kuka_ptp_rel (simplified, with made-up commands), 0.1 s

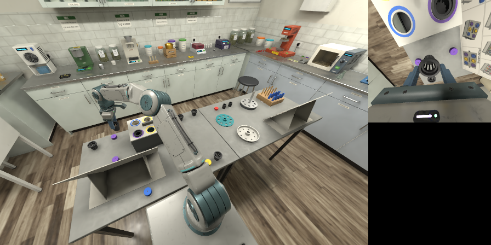R joints -5 57 42 58 -30 70 -37, 679 289 1067, 3 13 -99, -97 24 0, 54. Torso joints 609. Base. Camera -2 116 1623, 64 -30 -71, -42 -91 0

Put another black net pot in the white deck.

PTP_REL {A1 2.31, A2 -0.21, A3 0.44, A4 0.23, A5 0.09, A6 0.33, A7 -1.63}
GRIP(47.6)
